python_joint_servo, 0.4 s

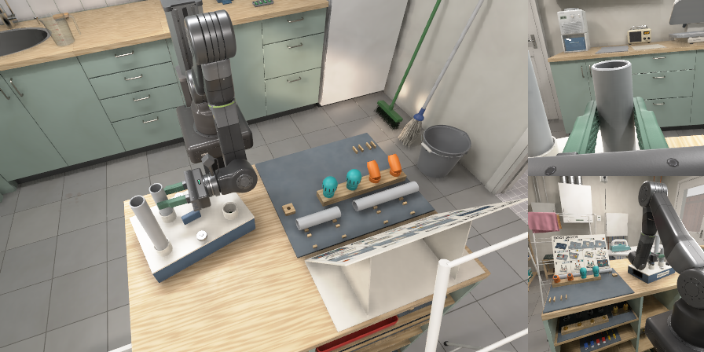R joints 0 53 109 -90 90 -18, 498 -224 148, -1 -100 1, -100 1 0, 33. Torso joints 467. Base. Camera 1084 -108 800, -64 19 -74, 33 94 -5
arm.servo_j([0.001, 0.927, 1.904, -1.567, 1.579, -0.313])
arm.gripper.move(0.033)
torso.move(0.467)
base.move(0.000, 0.000, 0.000)

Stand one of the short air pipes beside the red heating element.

arm.servo_j([0.001, 0.923, 1.905, -1.566, 1.576, -0.318])
arm.gripper.move(0.044)
